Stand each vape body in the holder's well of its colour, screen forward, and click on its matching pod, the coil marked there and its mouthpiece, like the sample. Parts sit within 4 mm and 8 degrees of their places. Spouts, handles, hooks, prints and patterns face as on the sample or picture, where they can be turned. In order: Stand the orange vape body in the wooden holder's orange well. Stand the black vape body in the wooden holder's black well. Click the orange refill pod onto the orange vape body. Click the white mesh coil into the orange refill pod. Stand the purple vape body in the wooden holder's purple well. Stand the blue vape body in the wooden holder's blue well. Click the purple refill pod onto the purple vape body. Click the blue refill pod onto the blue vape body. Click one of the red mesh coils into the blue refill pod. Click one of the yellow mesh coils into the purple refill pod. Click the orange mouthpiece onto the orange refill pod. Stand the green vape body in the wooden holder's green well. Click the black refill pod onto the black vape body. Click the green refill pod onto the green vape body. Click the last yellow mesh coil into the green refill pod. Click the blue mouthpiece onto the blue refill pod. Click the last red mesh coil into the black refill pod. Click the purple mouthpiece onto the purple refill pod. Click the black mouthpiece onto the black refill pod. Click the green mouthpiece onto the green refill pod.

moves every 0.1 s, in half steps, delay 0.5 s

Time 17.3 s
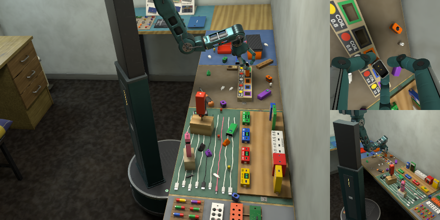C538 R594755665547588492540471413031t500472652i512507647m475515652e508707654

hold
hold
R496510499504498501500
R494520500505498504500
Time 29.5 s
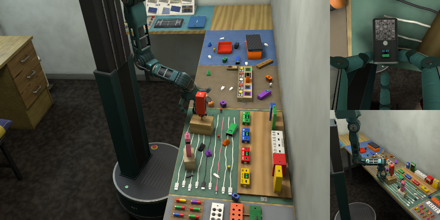C538 R508776601500600500451500413048t500469653i529517653m472516652e452713631

hold
R500492500t500504499i495497499m505497499
R500482500t500508497i490494497m509495497
R504474500497500495500t500511496i486492495m513493495
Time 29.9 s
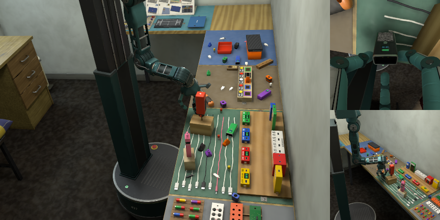C538 R508770601500600500451500413048t500468653i529517652m472516652e452713632

R504470500493500488500
R503464501489500481500t500511497i485491495m506496498
R499462503487500477500
R497466502488500479500
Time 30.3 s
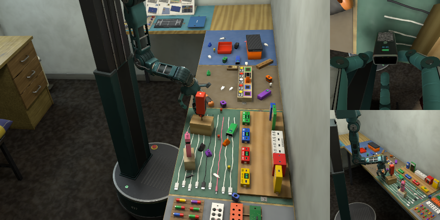C538 R508769601500600500451500413047t500469653i529517652m473515652e452713632

R494474501489500481500
R494482501492500486500
R496488500495500491500
hold
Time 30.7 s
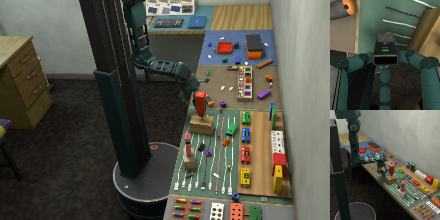C538 R509762601510599495451500413036t500470652i527516652m486508647e448712636

hold
hold
B497500503
B489500513
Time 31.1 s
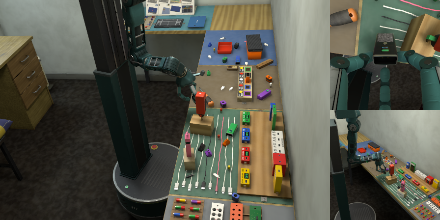C538 R508757601521597488451500413035t500470652i527516652m487508647e444712641

B478499529
R496498505 B466499545
B456498558
R492496506 B448497566
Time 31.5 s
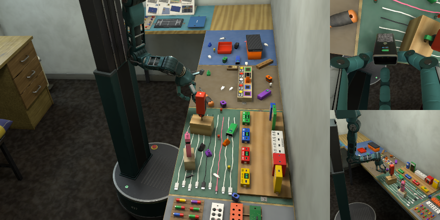C538 R508757601523597487451500413035t500470652i527516652m487508647e443712642

B443496574
B440495577
B440495577
B441495573
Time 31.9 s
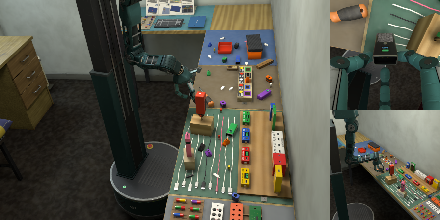C538 R504757609523597489457500410035t500470652i527516652m487508647e436712645

B446496566
B454497557
B463498545
B473498533
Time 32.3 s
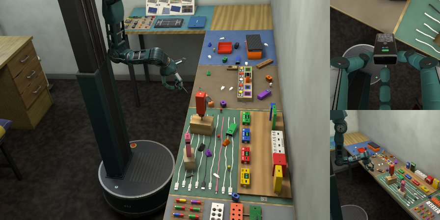C538 R484757636525597495479500402035t500470652i527516652m487508647e407712656

B486499517
R506502498 B498499506
B509499506
B519499515
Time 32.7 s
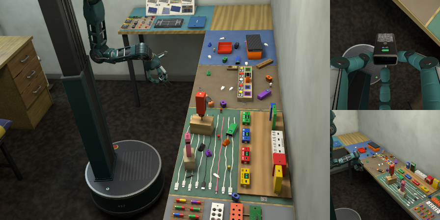C538 R465756651526596499496500400035t500470652i527516652m487508647e390712658

B529500526
B538500536
B547501542
B554502548
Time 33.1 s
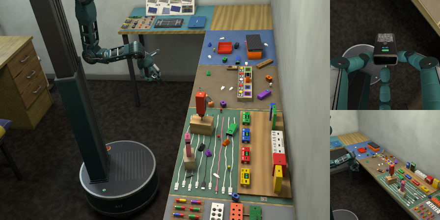C538 R458756656526596501502500400035t500470652i527516652m487508647e383712658

B560503553
B565503556
R502500502 B569504558
B571504560
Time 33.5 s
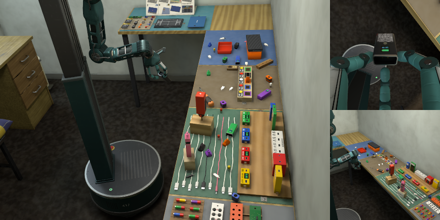C538 R471756662526596503509500400035t500470652i527516652m487508647e398712660

B572504560
B572504559
B570505558
B566504554
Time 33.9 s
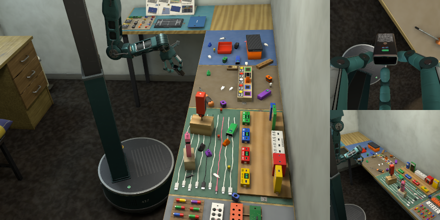C538 R491756677525597506521500402035t500470652i527516652m487508647e416712665

Ri486491494 B560504548
B554503543
B547503537
B539502529
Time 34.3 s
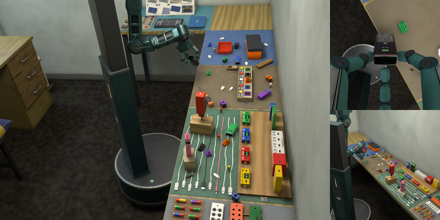C538 R515757701524597510538500407035t500470652i527516652m487508647e442712676

Ri487491494 B530502521
Ri487491494 B520501514
Ri487491494 B510501506
Ri487491495
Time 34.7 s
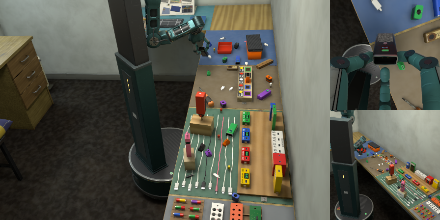C538 R532757725522597513551500414035t500470652i527516652m487508647e464712689

R496498495i487491495
Ri487491495
Ri487491495
Ri487491495
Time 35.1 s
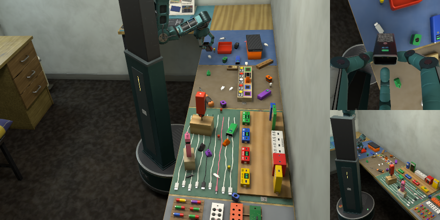C538 R539757738521597515557500418035t500470653i527516652m487508647e474712697

Ri487491495
Ri487491494
Ri487490494
Ri487490495
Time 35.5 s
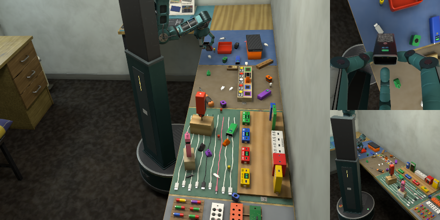C538 R539756738521597515557500418035t500470653i527516652m487508647e474712698

Ri487491495
R503500500i487490495
R506502495498494496500i487490495
R513502485495488489500i487490495
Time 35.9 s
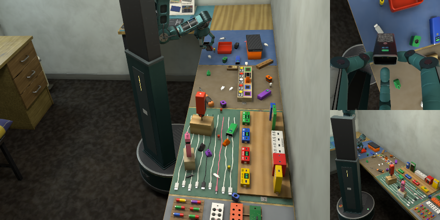C538 R539757738521597515557500418035t500470653i527516652m487508647e474712698

R522504472493478483500i487490494
R533506460487468476500i487490494
R544508451480460469500i487490494
R552508444476456464500i487490495
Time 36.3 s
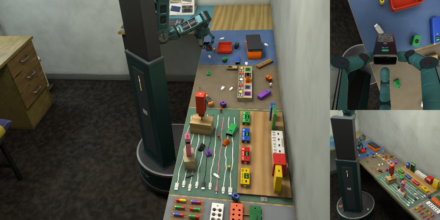C538 R540757738521597515558500418035t500470653i527516652m487508647e475712698

R555508439472454463500i487490495
R558506435468452465500i487490495
R559502434465452470500i487490495
R562498433461452475500i487490494
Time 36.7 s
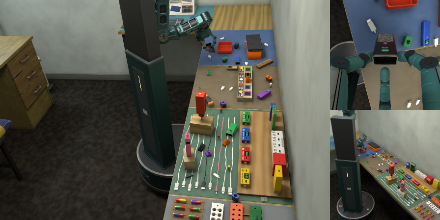C538 R544758733530594514568489428035t500470653i527516652m487508647e475712699

R564492433459452481500i487490494
R567488430457452485500i487490494
R569482426455452491500i487490495
R571480427455452498500i487490495
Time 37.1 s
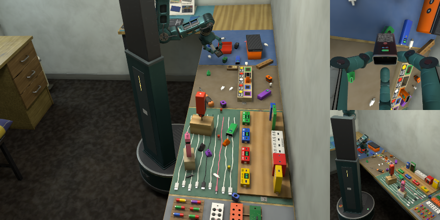C538 R556759720549586510581458458035t500470653i527516652m487508647e477712700

R574480430457452506500i487490495
R577482429458452515500i487490495
R577486432460454526500i487490495
R573488439464460531500i487490494
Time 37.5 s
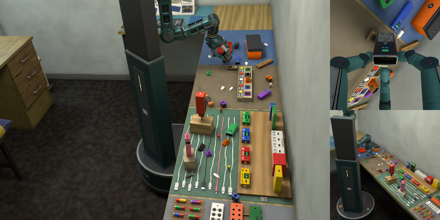C538 R571758703560580505580440508035t500470653i527516652m487508647e488713701

R563492449470466533500i487490494
R549496461479474529500i487490495
R532502476488484521500i487490495
R516506487493492510500i487490495
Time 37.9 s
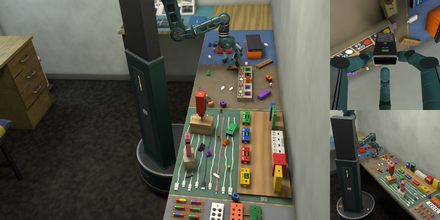C538 R586754688553585501573454551035t500470653i527516652m487508647e507710700

R505506496i487490495
R501502498499500502500i487490495
Ri487490495
R500498500500500500500i487490494
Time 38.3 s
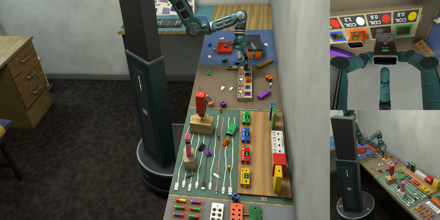C538 R597753679535593494566479572035t500470653i527516652m487508647e523705699

Ri487489494
R499500502i487489495
Ri488490495
Ri488490495
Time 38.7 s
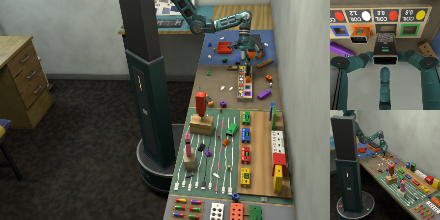C538 R599754677530595493565485575035t500470653i527516652m487508647e527703699

R500506503i487489495
R500516503498500499500i487489495
R500526503i488489495
R500532503i488489494
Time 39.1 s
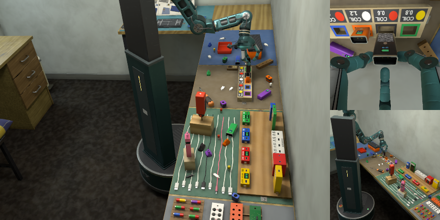C538 R599754677530595493564485575035t500470653i527516652m487508647e527703699

R500530503i488489494
R500524500i488489494
R500522500500498500500i488489495
R498526499i488489495
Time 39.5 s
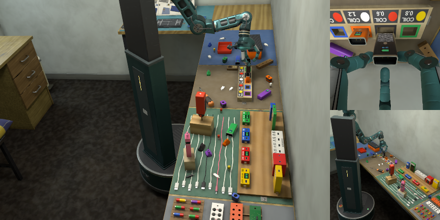C538 R599757677531595492564485575035t500470653i527516652m487508647e527703699

R500528500i488489495
R500524500i488489495
R500514500i488489495
Ri488489495
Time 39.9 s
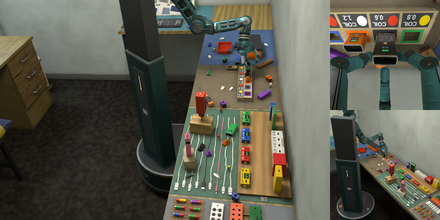C538 R599763677531595492564485575035t500470653i527516652m487508647e526703699

Ri488489495
Ri488489495
R500504500t500510496i489490495
Rt500505498i495495498
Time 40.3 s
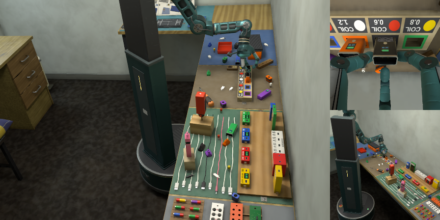C538 R599768677531595492564485576035t500470653i527516652m487508647e527703699

R499500502t500499500i500500501
Ri501500500m499501500
Rt500499500i501501500m498501500
Rt500498500i502501500m497502501
Rt500496500i503502500m496502501
R500500500t500494500i506503500m488507503
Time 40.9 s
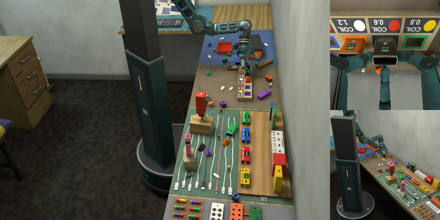C538 R599768677531595492564485576035t500470652i527516652m487508647e527703699

Rt500497500i504502500m487508504
Ri501500500m488507503
Rm493504502
R500496500t500498500i501501500m494504501
R499486502
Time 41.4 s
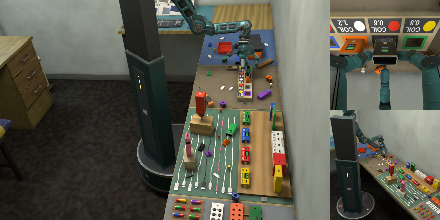C538 R599768678531595492564485576044t500465653i530518652m483510648e527703699

R495476504498498499500t500498500
R486466512497492500500m498501500
R474464526496482502500
R457470548493466507500
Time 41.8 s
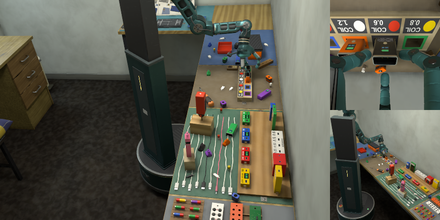C538 R599768677531595492564485576057t500463653i533519652m470517652e527703699

R443480570489452509500
R435486582486442510500
R431488588486436510500
R430490590488434511500
